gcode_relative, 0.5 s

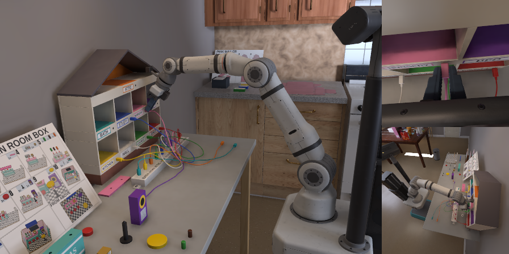R 774 -52 195, 56 6 -83, 10 -99 0, 11. Base. Camera -14 1152 562, 42 -86 -31, -90 -43 -3

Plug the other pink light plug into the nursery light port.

G91 G1 X-0.4 Y0.0 Z0.3 A0.0 B-0.3 C0.0 S25.7
